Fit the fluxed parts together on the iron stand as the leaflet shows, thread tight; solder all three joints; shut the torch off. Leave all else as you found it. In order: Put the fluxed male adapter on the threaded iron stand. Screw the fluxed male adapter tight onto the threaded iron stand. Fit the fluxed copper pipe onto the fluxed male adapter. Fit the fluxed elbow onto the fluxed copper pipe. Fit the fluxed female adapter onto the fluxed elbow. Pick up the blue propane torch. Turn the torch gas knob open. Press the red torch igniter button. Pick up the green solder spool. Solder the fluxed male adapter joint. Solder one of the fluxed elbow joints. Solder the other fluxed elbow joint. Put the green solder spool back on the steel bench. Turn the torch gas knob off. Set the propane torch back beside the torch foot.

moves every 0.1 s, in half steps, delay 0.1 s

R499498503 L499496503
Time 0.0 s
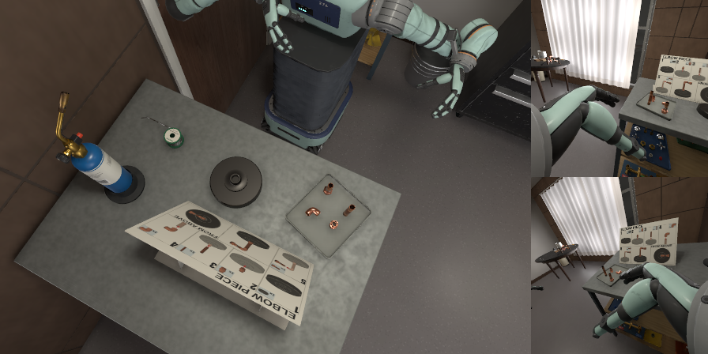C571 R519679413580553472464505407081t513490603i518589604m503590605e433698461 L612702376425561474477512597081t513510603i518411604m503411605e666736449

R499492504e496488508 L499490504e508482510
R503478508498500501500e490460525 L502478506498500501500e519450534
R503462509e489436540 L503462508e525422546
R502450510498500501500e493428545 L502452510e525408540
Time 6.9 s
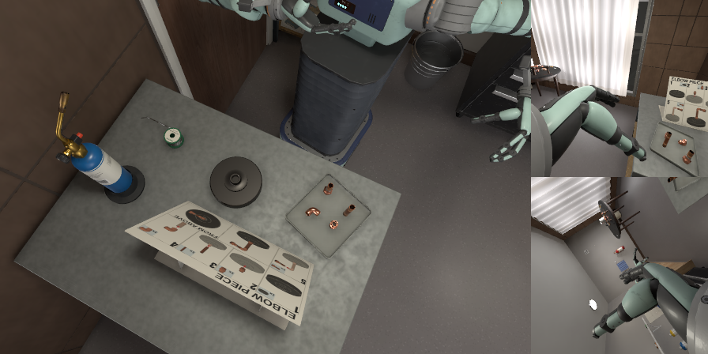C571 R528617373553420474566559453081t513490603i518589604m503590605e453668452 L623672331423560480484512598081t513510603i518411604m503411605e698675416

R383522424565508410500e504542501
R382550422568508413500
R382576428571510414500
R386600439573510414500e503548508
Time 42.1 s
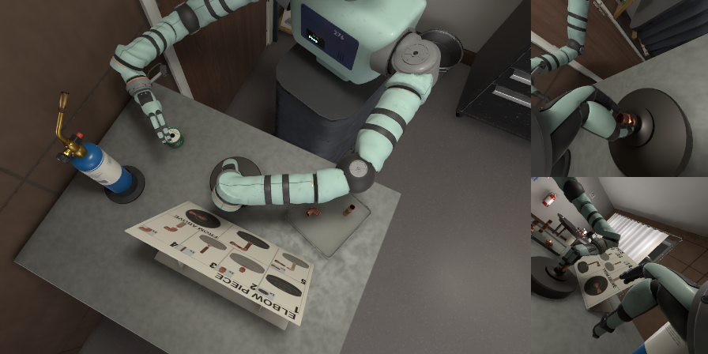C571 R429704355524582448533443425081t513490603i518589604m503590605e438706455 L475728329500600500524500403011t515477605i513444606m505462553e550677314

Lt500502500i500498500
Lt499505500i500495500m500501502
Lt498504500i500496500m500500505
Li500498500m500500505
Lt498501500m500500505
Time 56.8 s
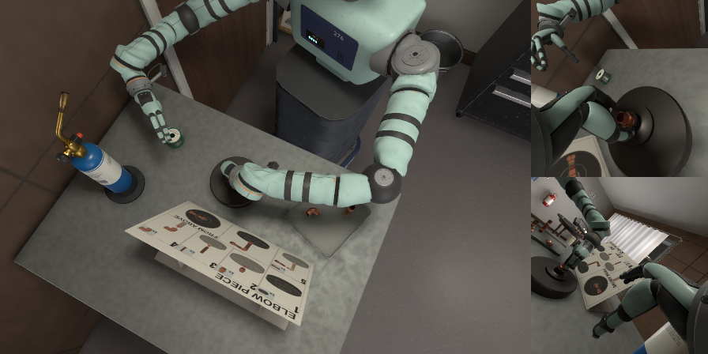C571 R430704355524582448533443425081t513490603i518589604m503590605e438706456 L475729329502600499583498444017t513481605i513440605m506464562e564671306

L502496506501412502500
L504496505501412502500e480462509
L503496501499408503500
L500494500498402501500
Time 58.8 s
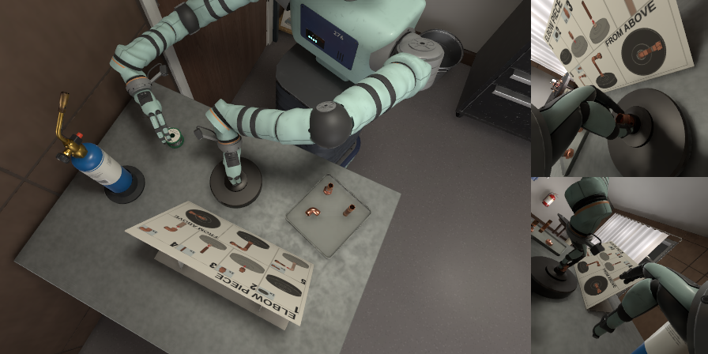C571 R429704355524582448533443425081t513490603i518589604m503590605e438706456 L475728329500600500476500597010t513476605i513444606m506464562e532650330

Lt503474488i505527488m500500497
hold
Lt502474489m500500497
Lt502477491i504520492
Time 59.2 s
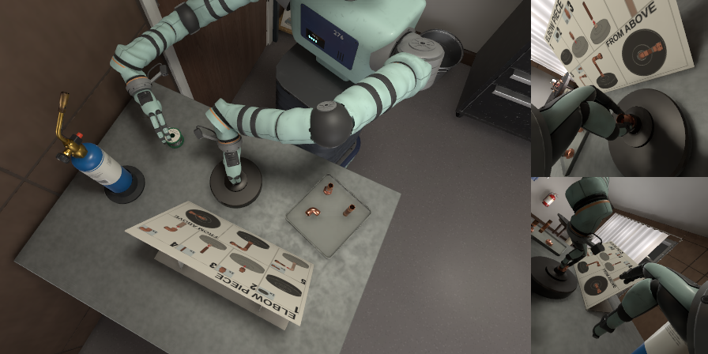C571 R429704355524582448533443425081t513490603i518589604m503590605e438706455 L475728329500600500476500597004t514473604i513449604m506464559e532650330

Lt502476490i504521491m500500497
hold
hold
Li504521490m500500498
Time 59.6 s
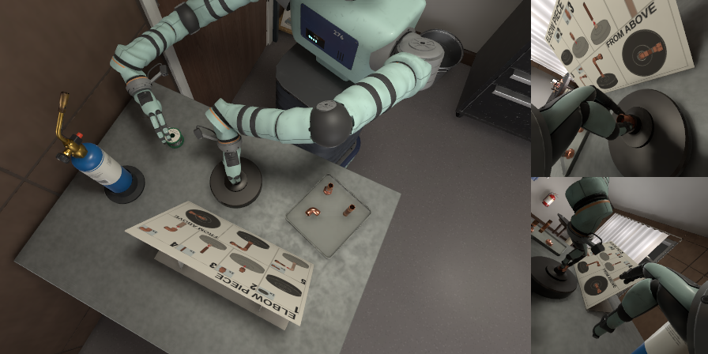C571 R429704355524582448533443425081t513490603i518589604m503590605e438706455 L475728329500600499476501597004t514473604i513449604m506464556e532650330

L504504501503520501500
L504504501503566501500
L504504501502598499500m500499499
L504504501502608499500
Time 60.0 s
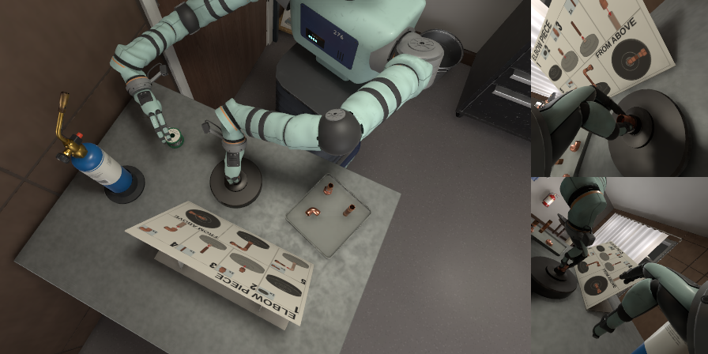C571 R429704355524582448533443425081t513490603i518589604m503590605e438706455 L475728329500600500509500600004t513473604i514450604m506464554e536651326

L504504501503610501500e582532434
L504504501503612501500
L506504500502612499500
L506506500502612499500e567520467
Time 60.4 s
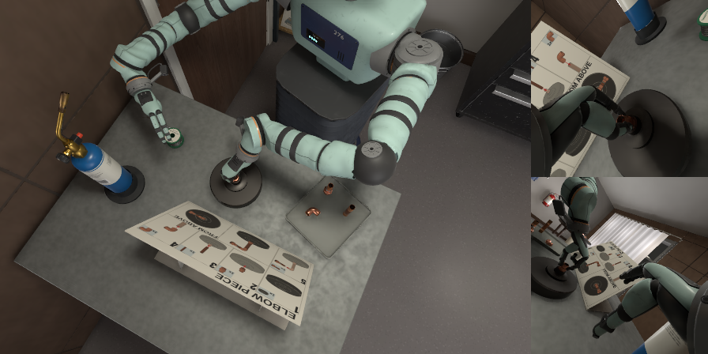C571 R429704355524582448533443425081t513490603i518589604m503590605e438706455 L475728330501600500580499560005t514473604i514450604m506463554e553656312

L506506498503606501500
L506506498503596501500
L503504497501588502500e516544490
L501506496500592500500e508592493
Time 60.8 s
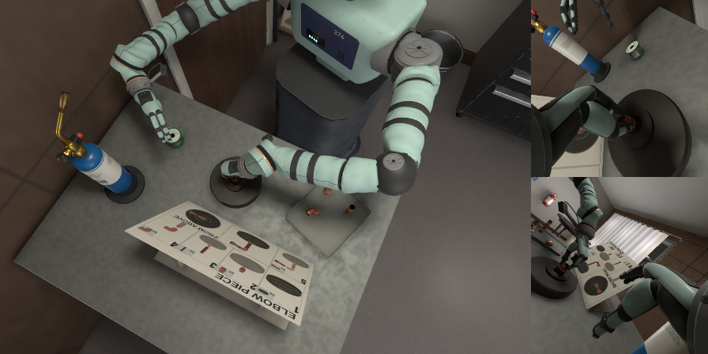C571 R429704355524582448533443425081t513490603i518589604m503590605e438706455 L475728330501600500599499486005t514473604i514450604m506463554e564658307

L502506495502602499500
L503506497503610501500
L501506497503612501500
L501504497500610500500
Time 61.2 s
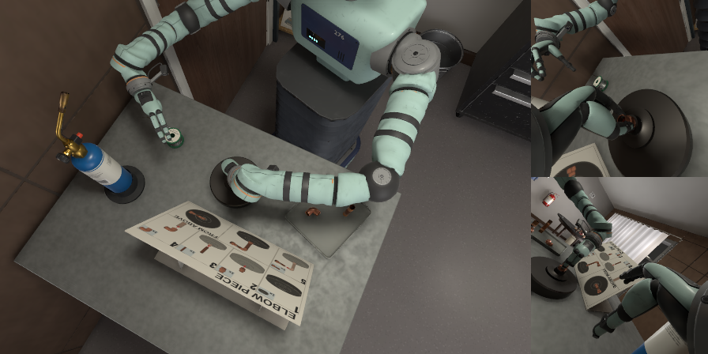C571 R430704355524582448533443425081t513490603i518589604m503590605e438706455 L475728330500600500560500420005t515473604i514450604m506463554e561675307

L499504498500610500500e395530568
L499502498500610500500e386530591
L502504499498608501500
L503506501497574499500t494477490m500499499
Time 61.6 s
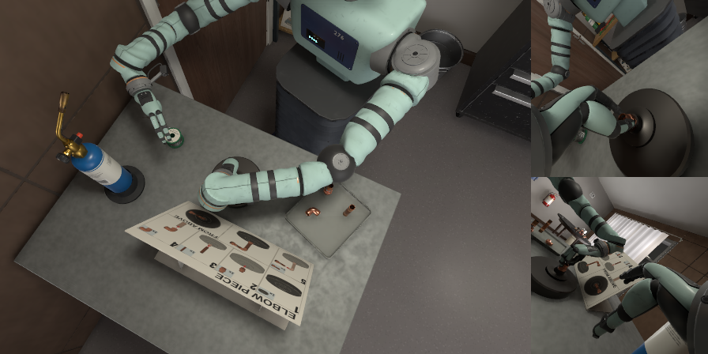C571 R429704355524582448533443425081t513490603i518589604m503590605e438706455 L475728329500600502481502402004t520472604i513448604m506463554e541681321

L504506501496530499500
Lt491477490i504523490
hold
L504498501500500500500
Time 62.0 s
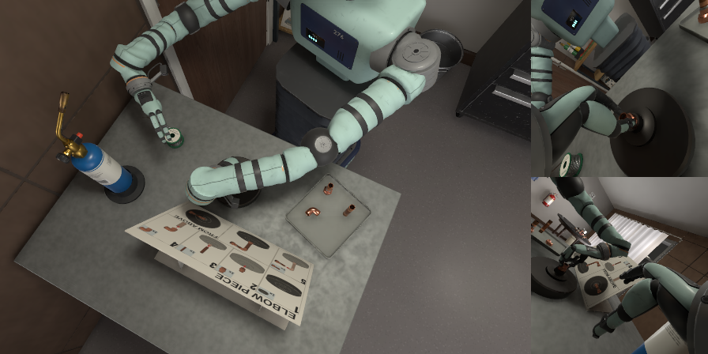C571 R430704355524582448533443425081t513490603i518589604m503590605e438706455 L475728330500600501459501409004t521472604i513448604m506462553e531679330

L504498501
Lt490478489
hold
hold
L503498501500500500500
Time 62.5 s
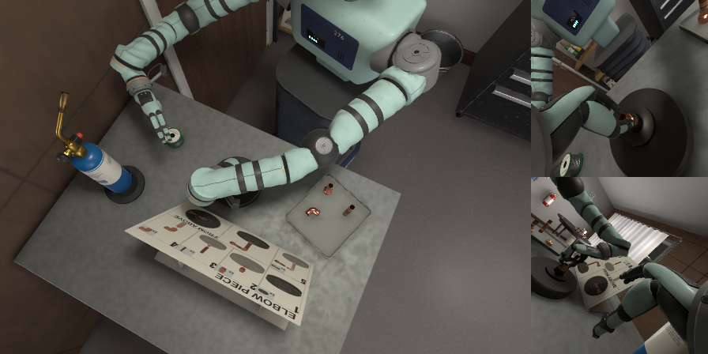C571 R430704355524582448533443425081t513490603i518589604m503590605e438706455 L475727329500600501460501408004t519471604i514448605m506462553e531679330

hold
L503498503t491479491i503525489
hold
Lt493481493i502521491
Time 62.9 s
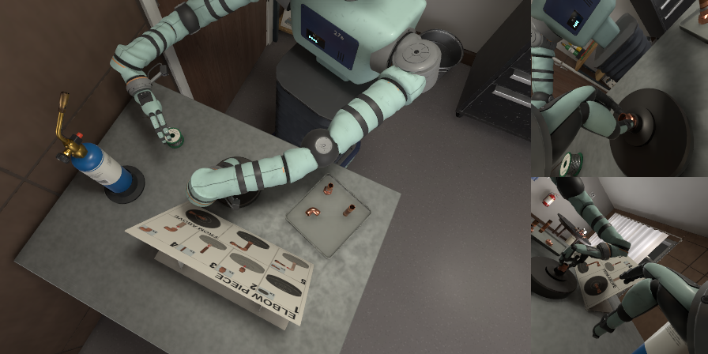C571 R429704355524582448533443425081t513490603i518589604m503590605e438706455 L475727329500600502460502408004t518471603i514447605m506462553e531679330

L503500501498502501500t497492497i500509497
L501504504497502499500t501500500i495498500
Lt502502500i494495501
L496506506t502503500i498496501
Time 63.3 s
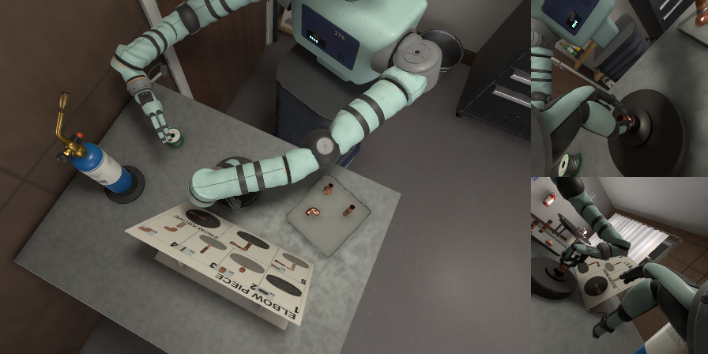C571 R430704354524582448533443425081t513490603i518589604m503590605e438706455 L476728329500600501459501409003t516471603i518449605m506462553e531679330

Lt501503500i499497500
Lt499506500i499496500
Lt496510501i498495500m500501504
Lt493511501i497494500m500500505
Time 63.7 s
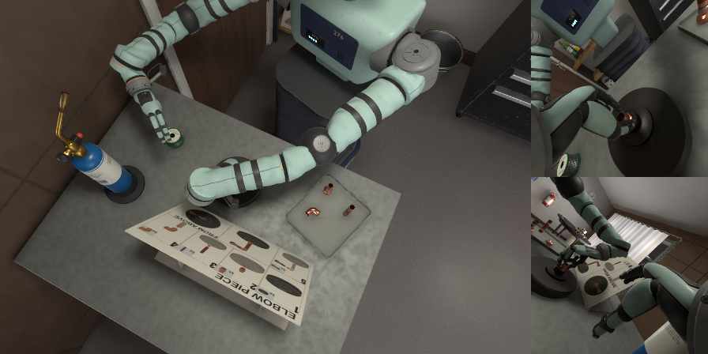C571 R429704355524582448533443425081t513490603i518589604m503590605e438706455 L475728329501600500459501409010t519474603i515442606m506462553e531679331

Lt494506501m499500505
Lt497501500i499500499m499500505
Li500502500
Lm500501503
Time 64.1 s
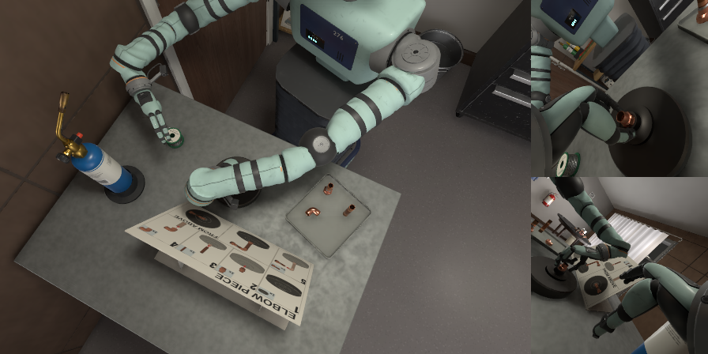C571 R429704355524582448533443425081t513490603i518589604m503590605e438706456 L475729329501600500459501409021t513483604i513437605m505462559e531679331

Lm500500501
Li500501500m500500501
Lm500500501
hold
L505496502500482500500
L505496502498456501500
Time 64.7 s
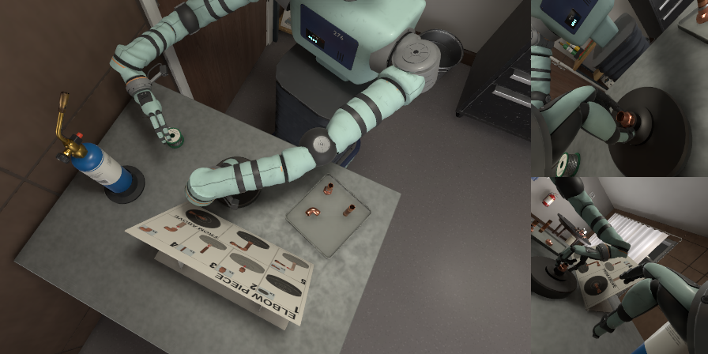C571 R429704355524582448533443425081t513490603i518589604m503590605e438706456 L475729329501600500461501408019t513482604i513439605m505463562e531679331

L506496500500436500500e564532447
L506496500501420502500
L504496501501410502500
L504496501501408502500
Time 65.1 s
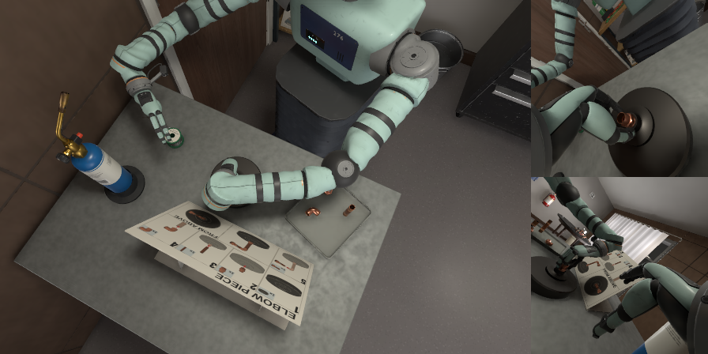C571 R429704355524582448533443425081t513490603i518589604m503590605e438707456 L475729329501600499513499401019t513482604i513439605m505463562e544685319

L504496501501410502500
L503498501501410502500
L502500499501410502500
L502498499501414504500
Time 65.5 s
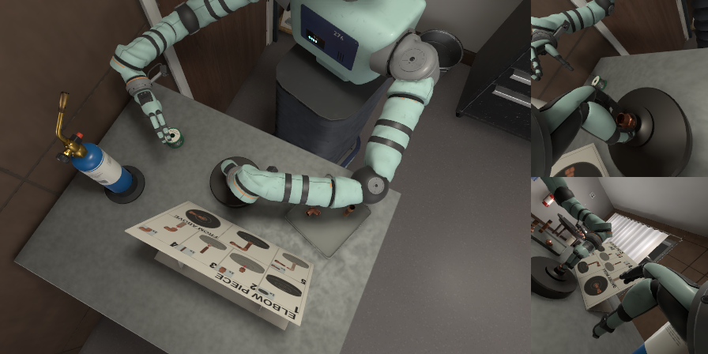C571 R429704355524582448533443425081t513490603i518589604m503590605e438706456 L475729329501600499573498432019t513482604i513439605m505463562e561689310

L503500501503430503500
L503498501501448502500
L503498501500470500500
hold
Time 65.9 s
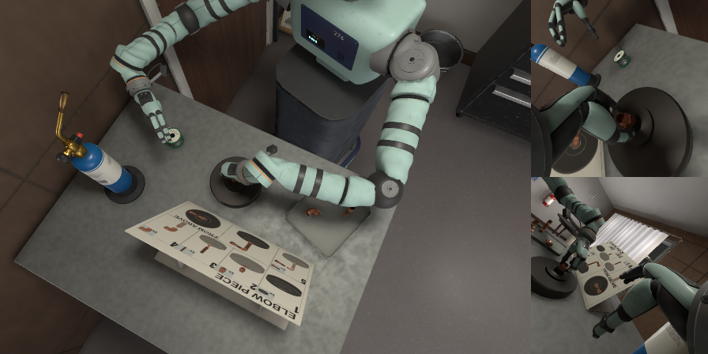C571 R429704355524582448533443425081t513490603i518589604m503590605e438706456 L475729329500600500597500474019t513482604i513439605m505463562e569687307

hold
L503496501t500499500i500502500
Lt500496500i500506500
hold
Lt500496500i500506500
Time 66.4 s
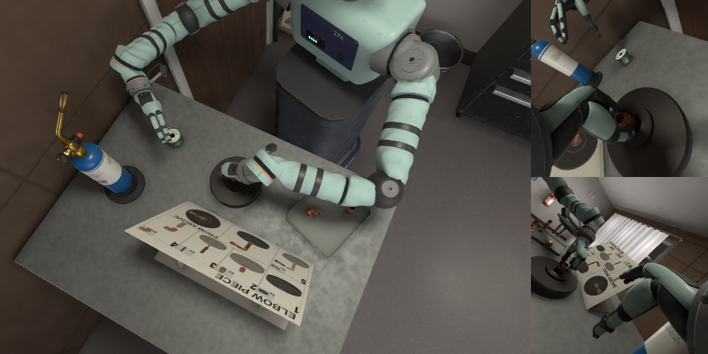C571 R429704355524582448533443425081t513490603i518589604m503590605e438706456 L475729329501600500597500475015t513480604i513442606m505463562e569687307

Lt500496500i500506500
Li500506500
Lt500498500i500505499
Lt501488497i502514495m500500499
Lt502478492i504523490m500500497
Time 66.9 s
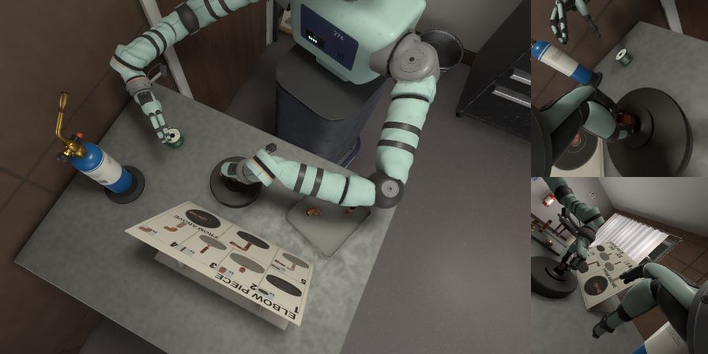C571 R429704355524582448533443425081t513490603i518589604m503590605e438706456 L475729329501600500597500475010t513478605i513447606m505463562e569687307

Lt502474490i505526488
Lm500500497
Lt502474490i503527487m500500497
hold
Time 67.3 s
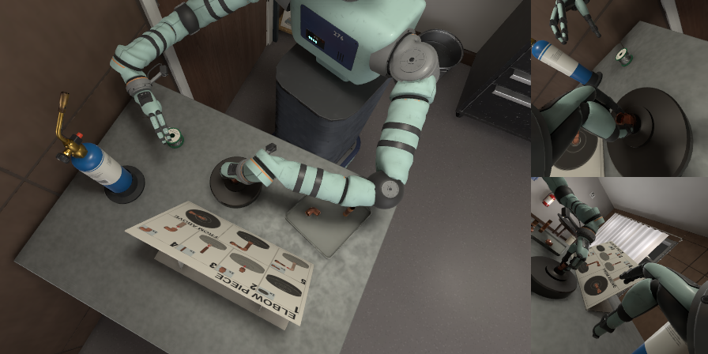C571 R429704355524582448533443425081t513490603i518589604m503590605e438706456 L475729329501600500597500475008t513476604i513448606m505463558e569687307

Lm500500497
hold
hold
Lm500500498
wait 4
L503496501500522500500e494512507
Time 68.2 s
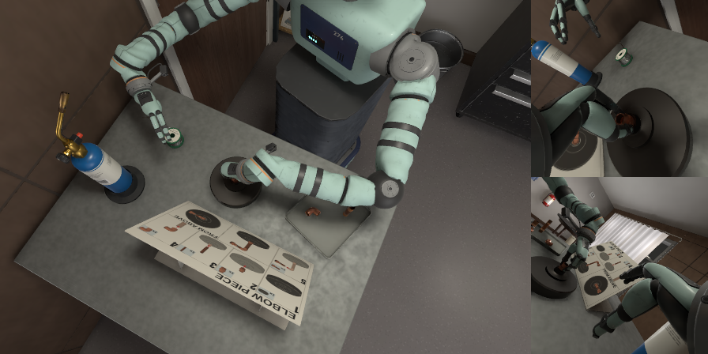C571 R429704355524582448533443425081t513490603i518589604m503590605e438706456 L475729329501600500597500475008t513476604i513448605m505463554e569687307

L503498501500552500500
L503498501501566502500
L503496501501568502500
L505496502500568500500
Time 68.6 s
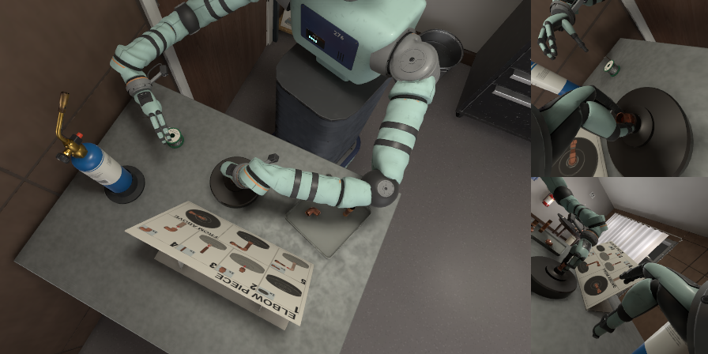C571 R429704355524582448533443425081t513490603i518589604m503590605e438706456 L475729329500600500584500446008t517476604i513448605m505463554e566689309

L505496502500568500500
L506498504500568500500t492476490m500499499
L506496504498568501500
L508496504498546501500t486477491
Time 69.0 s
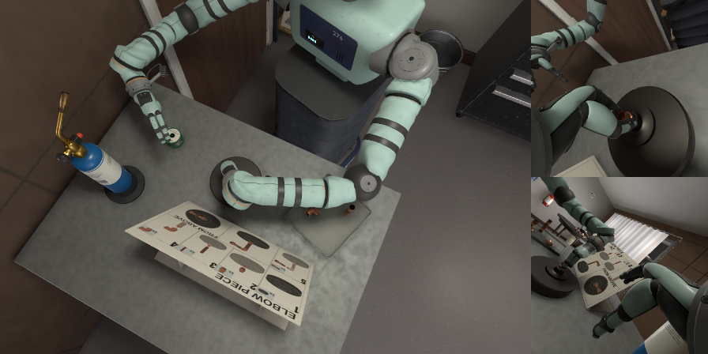C571 R429704355524582448532443425081t513490603i518589604m503590605e438706456 L474729329500600501547501412006t525474604i513447606m505463553e556689313

L504496499498518501500
L499498496499504498500
L496498495t489479491i505527487
hold
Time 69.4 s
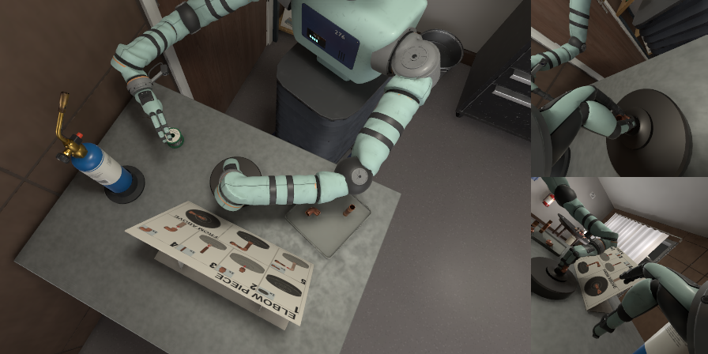C571 R430704355524582448533443425081t513490603i518589604m503590605e438706455 L476729330500600501527501404004t521472604i513449605m505462553e551688316

Lt492481492i505524489
Lt491483494i503520493m500501502
Lt489496500i501504500m500503514
Lt492518503i501484502m498488540
Lt491532501i504468500m497460549
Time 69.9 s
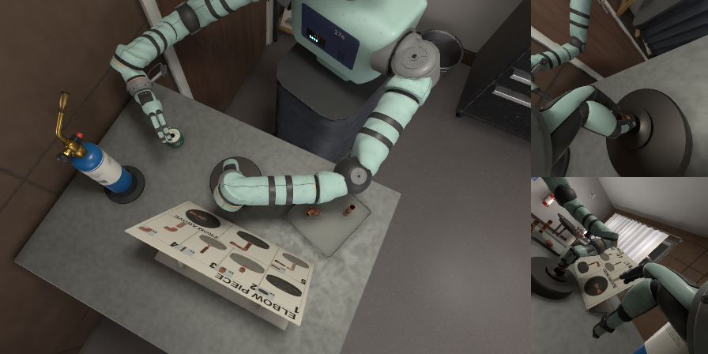C571 R430704355524582448533443425081t513490603i518589604m503590605e438706455 L476729330500600501527501404004t521473604i513448606m505464557e551688316

Lt494530499i504469498m497447534
Lt498521497i504479496m499453518
Lt499512497m501469503
Lm501490499
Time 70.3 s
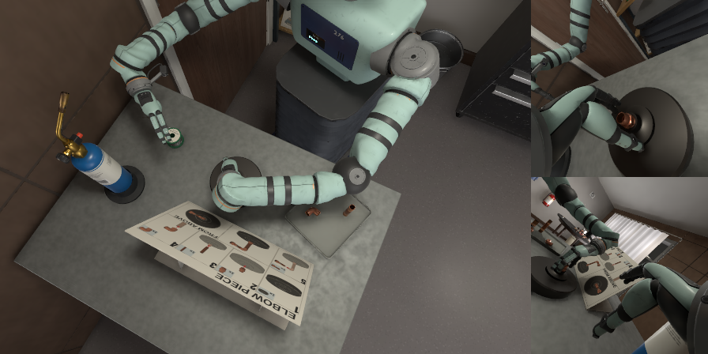C571 R429704355524582448533443425081t513490603i518589604m503590605e438706455 L475729329500600501527501404073t514504605i517418606m502420606e550688316

hold
hold
hold
hold
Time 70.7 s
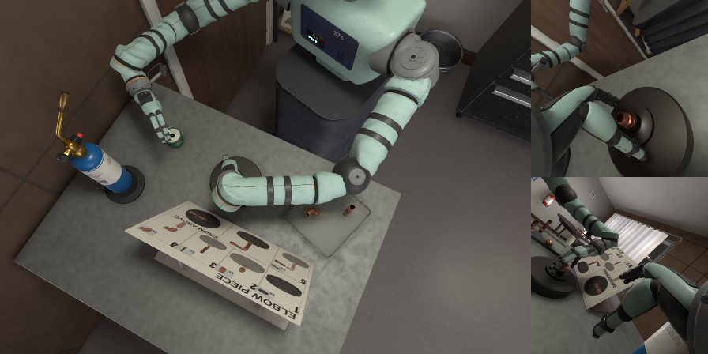C571 R429704355524582448533443425081t513490603i518589604m503590605e438706456 L475729329500600501527500404081t513510603i517415606m503410605e550688316

hold
hold
L504470501t500493502i501500500m500504501
L508444499500498500500t500487502i500506500m500510501
L526432495t500485501i500509500m500513500
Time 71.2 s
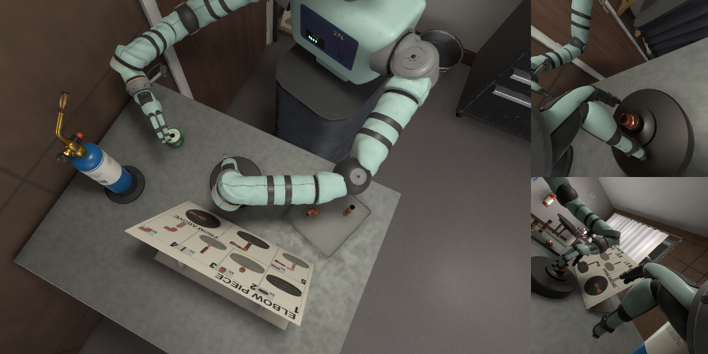C571 R429704355524582448533443425081t513490603i518589604m503590605e438706456 L475725329500600500528500404080t513507604i518416606m503412605e550686315

L548432487500498500500t500489500i500508499m500511500
L573450478500496500500t500492499i500508499m500511500
L590472473t500491500i500510500m500512500
L598480471502498499500t500495500i500505500m500507500
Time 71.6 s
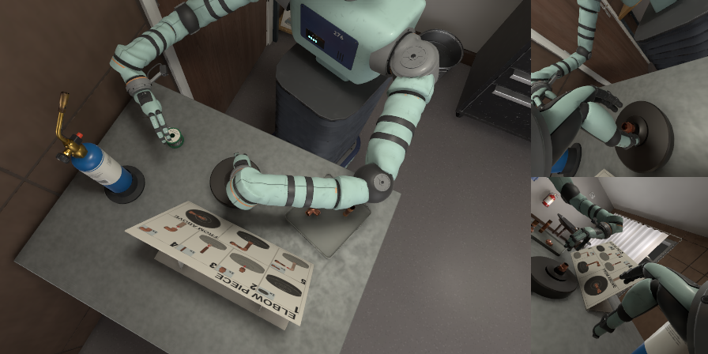C571 R429704355524582448533443425081t513490603i518589604m503590605e438706456 L487713325499600499530500405052t513492605i518428605m504427606e560680309

L600482470502496499500t500496500i500505500m500505500
L599484472t500499500i500501500m500501500
L595486474501498497500t501490498i500507499m500504499
L583490476t500500499i500501500m500501500
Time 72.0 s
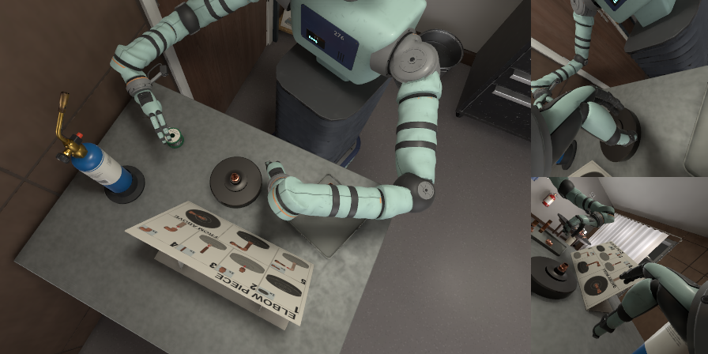C571 R430704355524582448533443425081t513490603i518589604m503590605e438706456 L508710319499600499532500405041t513487605i518434605m504434605e582679303

L572494480501498497500t500491499i500508499m500505499
L566500482t499503500i500499500m500500501
L561504482501498497500t500503501m500499500
L560504482
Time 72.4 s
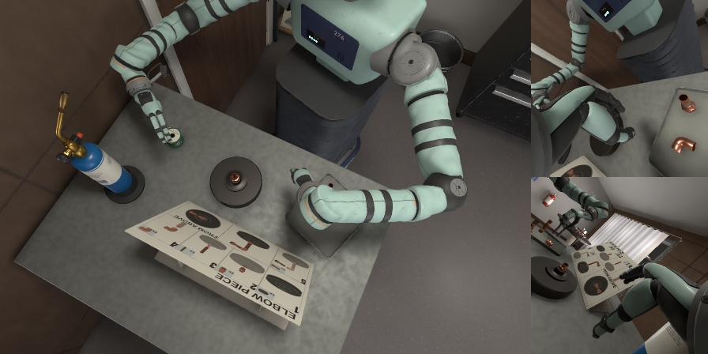C571 R430704355524582448533443425081t513490603i518589604m503590605e438706455 L524709314500600500534500406033t513483604i518438605m504437605e598676302

L560504484502498499500
L560506484
L560506484500498500500
L560506484
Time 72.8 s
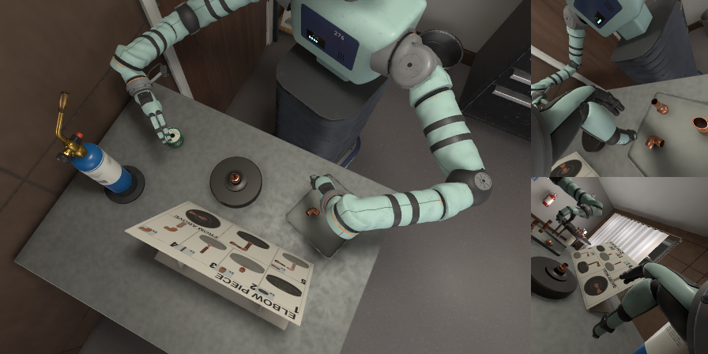C571 R430704355524582448533443425081t513490603i518589604m503590605e438706455 L537711310500600500535501406038t513486605i518436605m504435605e611674305

L558504485
L558504483499498498500
L558506483
L553504487
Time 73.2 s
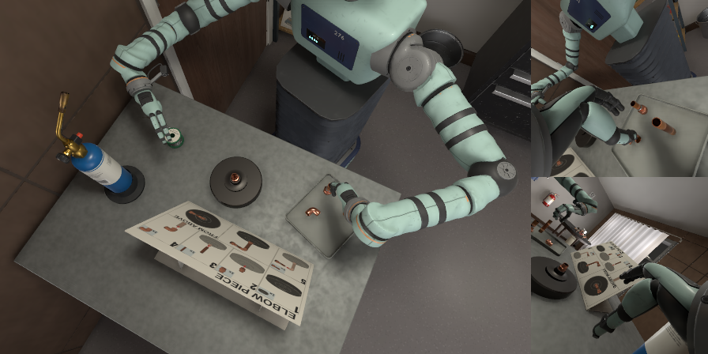C571 R430704354524582448533443425081t513490603i518589604m503590605e438706455 L550713305500600500537500407038t513486605i518436605m504435605e622671309

L543502491500498500500
L524500496
hold
L501498502
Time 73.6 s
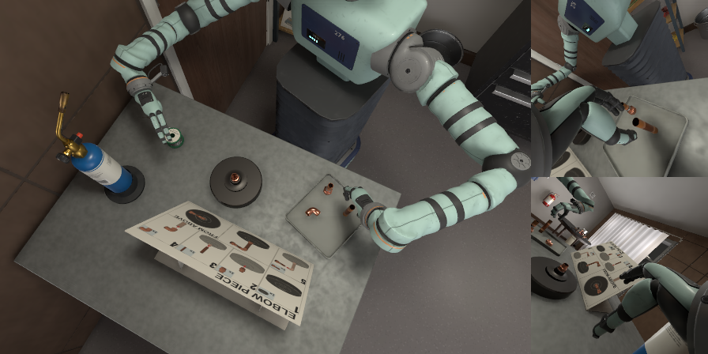C571 R430704355524582448533443425081t513490603i518589604m503590605e438706455 L557714303499600500538500407038t513486605i518436605m504435605e628667312

hold
hold
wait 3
L499498504
hold
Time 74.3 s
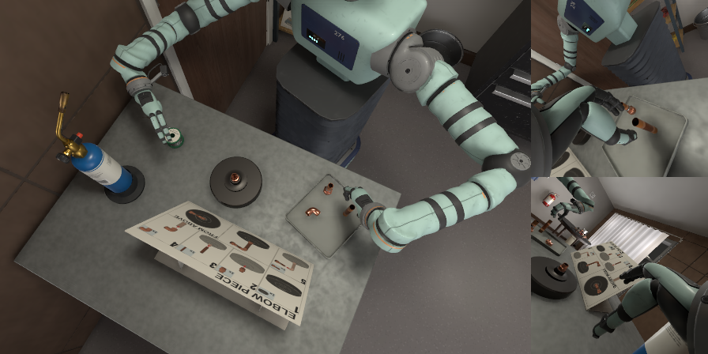C571 R430704354524582448533443425081t513490603i518589604m503590605e438706455 L557714303500600500538500407038t513486605i518436605m504435605e628667312

hold
hold
L504518505t500498500i500501500m500502500
L505538509t500492499i500504500
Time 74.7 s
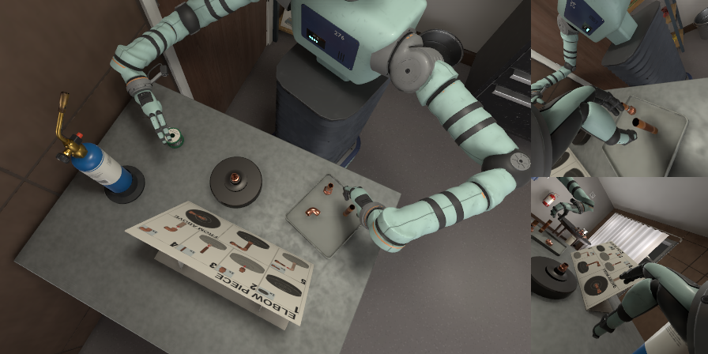C571 R430704354524582448533443425081t513490603i518589604m503590605e438706455 L557715303500600500538500407038t513486605i518436605m504435605e628667312

L503540508t500497500i500501500
L502536506499502498500t500495499i500502500m500502500
L501534504t501486497i500509499m500505499
L501532502500500500500t500498500i500501500m500501500
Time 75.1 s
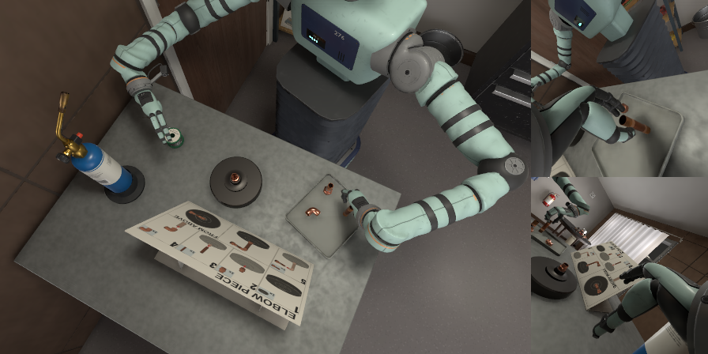C571 R430704354524582448533443425081t513490603i518589604m503590605e438706455 L558724304501600500537500407030t513480604i518439605m504438605e629671312

L501530502t499504501m500501501
L503528503m500499501
L503516503
L501502502t500502500
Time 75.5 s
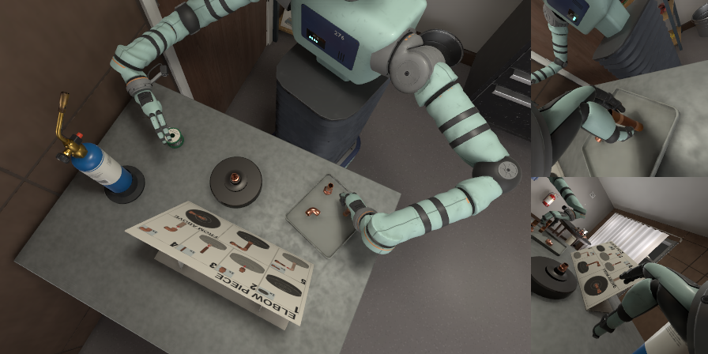C571 R430704354524582448533443425081t513490603i518589604m503590605e438706455 L558731305501600501537500407029t512481604i518439605m504439606e628676312

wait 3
Lt500497500i500502500m500503500
Lt500491500i500508500m500509500
L498496501t500489500i500511500m500511500
Lt500497499i500501500m500502499
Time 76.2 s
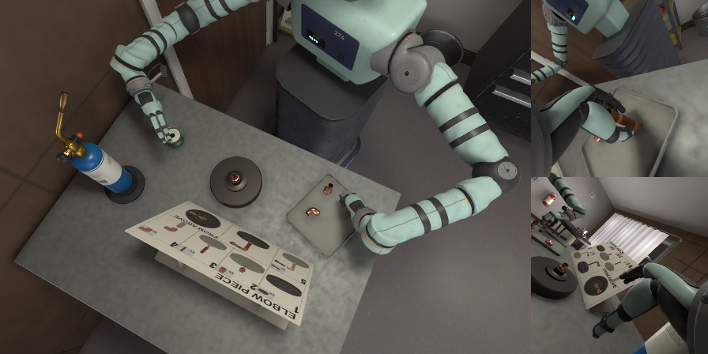C571 R430704354524582448533443425081t513490603i518589604m503590605e438706455 L558731304500600500537500407024t512479604i518442605m504442606e628676312

L501498502t501491497i500505498m500503498
Lt501498499i500502499m500502499
Lt501491498i500507498m500505499
Lt502486496i499512497m500506499
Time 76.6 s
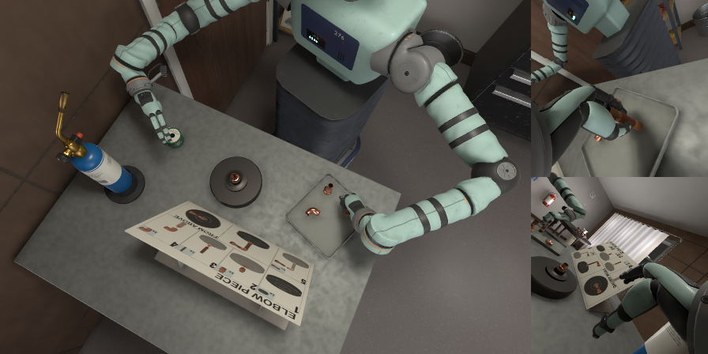C571 R430704354524582448533443425081t513490603i518589604m503590605e438706455 L558731304500600500537500407011t513472603i518447605m504449604e628676312

Lt502483494i499513496m500506498
hold
Lt501489496i500509497m500502499
hold
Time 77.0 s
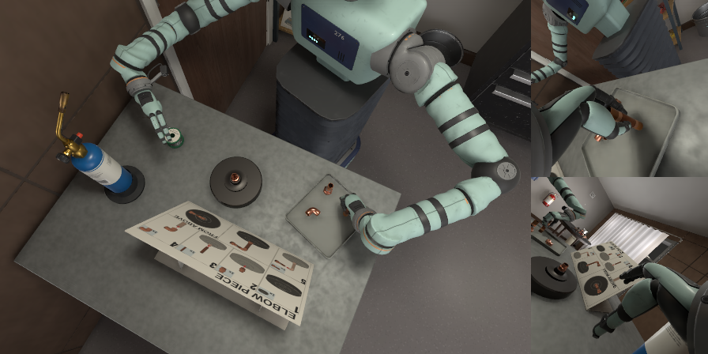C571 R430704354524582448533443425081t513490603i518589604m503590605e438706455 L558731304500600500537500407008t513470603i518448605m503451604e628676312

hold
L501484502
L501472502
L501464504
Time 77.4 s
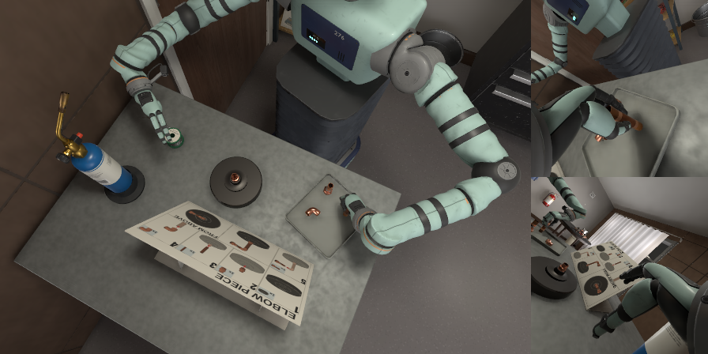C571 R430704354524582448533443425081t513490603i518589604m503590605e438706455 L558730304501600500537500407008t513470603i519448605m503451604e628676312

L501458504
L497442503
L488428507
L459438515m501503499
